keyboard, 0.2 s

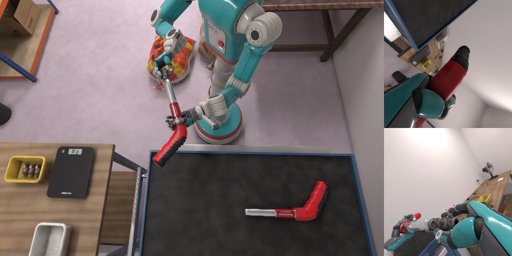R -124 589 397, 30 0 -95, -95 -12 -30, 18, tips 10 17 82, 15 44 82, 4 45 83, -6 27 44, -14 26 39. L -90 558 209, -56 -76 -33, 69 -65 32, 0, tips 9 -29 78, 11 -36 79, 2 -35 79, -8 -38 80, -20 -38 71. Camera 1685, -6 94 33, 100 6 0

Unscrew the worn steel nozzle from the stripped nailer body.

R> x17 thumb 1 10 -4 index -1 -4 -2 middle 0 -3 -1 ring 0 0 -2
